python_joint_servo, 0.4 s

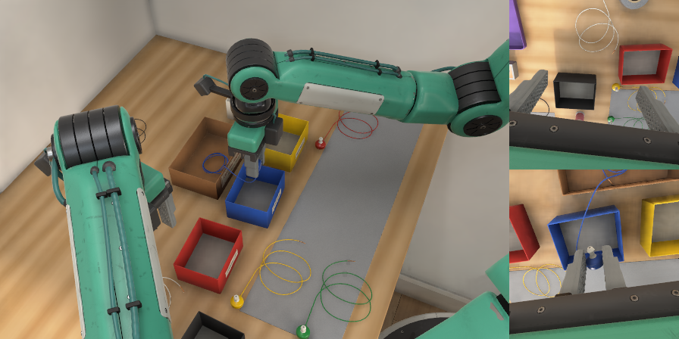R joints 27 -5 -37 84 12 -108 26, 546 28 879, 1 0 -100, 24 -97 0, 20. L joints 36 45 -41 105 57 -103 40, 546 301 971, 0 0 -100, 0 -100 0, 110. Torso joints 776. Camera 190 512 1573, 39 -52 -76, -83 -56 -4
right.servo_j([0.472, -0.096, -0.651, 1.467, 0.213, -1.886, 0.455])
right.gripper.move(0.020)
left.servo_j([0.632, 0.781, -0.710, 1.835, 0.992, -1.797, 0.704])
left.gripper.move(0.110)
torso.move(0.776)

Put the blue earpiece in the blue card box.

right.servo_j([0.451, -0.094, -0.660, 1.493, 0.208, -1.894, 0.465])
right.gripper.move(0.000)
